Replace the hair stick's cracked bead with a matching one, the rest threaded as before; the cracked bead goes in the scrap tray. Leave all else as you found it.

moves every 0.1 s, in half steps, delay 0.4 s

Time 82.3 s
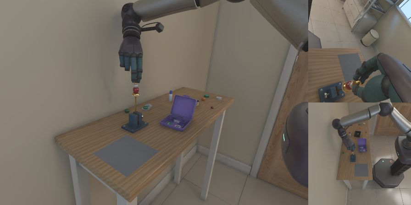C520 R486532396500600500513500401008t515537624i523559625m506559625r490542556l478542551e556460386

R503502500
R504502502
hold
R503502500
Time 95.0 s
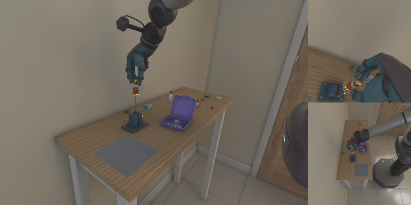C520 R486534395501600499434501575023t515528624i524565625m506566625r490540566l478540558e561429331

R501494502498420501500e548514606
R500494500498408501500
R501496502497394503500e531538618
R500494503497380503500
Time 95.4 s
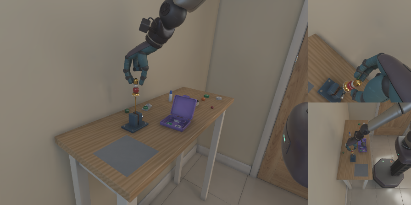C520 R486534395501600501408501540023t515528624i524565625m507566625r490540566l479539559e571427348

R500494503495370504500
R501496502497364503500
R504498502497362503500
R504500502497362500500
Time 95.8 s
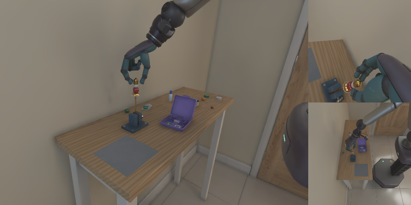C520 R486533395502600501400502492023t515528624i524565625m507566625r490540566l478539560e576430362

R504500502499364498500
R504500502499370498500
R504500502499384498500
R503500500499422498500
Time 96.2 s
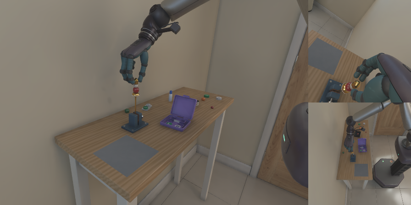C520 R486533395499600501443500418023t515528624i524565625m507566625r490540566l478539560e571446382

R504500499500460497500
R504500499
hold
hold
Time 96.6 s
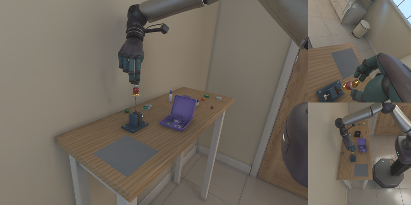C520 R486533396499600500507500400023t515528624i524565625m507566625r490540566l478539560e558459387

Rt500501500m500499500
Rt500505500i500496500m500496500
R502500499500504500500
R502498499500508500500t500505500m500496500
